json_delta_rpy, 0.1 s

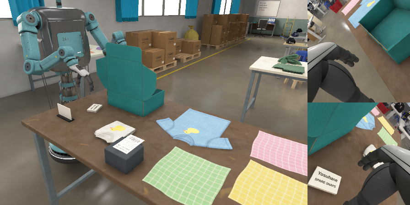R 517 -220 950, 0 0 -100, 99 10 0, 94, tips 15 -8 124, 21 101 125, 4 102 125. L 481 216 996, 0 0 -100, -100 0 0, 96, tips 15 12 123, 21 -106 124, 4 -106 125. Base. Camera 1500 -963 1395, -50 76 -42, 83 56 3

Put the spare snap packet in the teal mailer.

{"right": {"position": {"x": 4.4, "y": 5.2, "z": -10.0}, "rotation": {"roll": 0.0, "pitch": 0.1, "yaw": 2.8}, "grip": 0.86, "index": {"index_x": 0.0, "index_y": -1.9, "index_z": 0.0}}}
